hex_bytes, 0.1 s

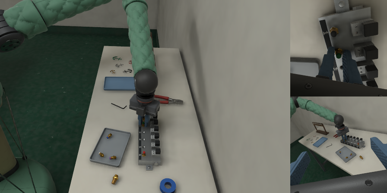R -356 336 260, 64 19 74, 74 9 -67, 110. L 28 716 728, 0 100 0, 92 0 -39, 16. Camera 1563, 3 62 78, 100 -5 0

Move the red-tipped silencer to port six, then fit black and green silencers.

8008007FE7FF8008000007FD80080080180155CDB0
